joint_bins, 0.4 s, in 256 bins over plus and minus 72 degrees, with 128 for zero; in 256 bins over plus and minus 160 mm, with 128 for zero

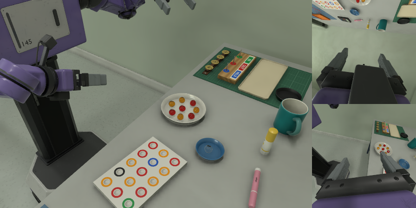R joints 116 55 62 112 146 55 -111, 439 -48 217, -14 85 -50, 90 32 29, 94. L joints 151 128 62 142 62 74 -15, 434 359 306, 88 -29 -37, 30 95 -3, 94. Torso joints 695. Camera 954 -339 612, -51 56 -65, 74 67 0

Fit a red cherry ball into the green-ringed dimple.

106 98 142 103 119 114 156 146 128 128 128 128 128 128 128 255 127
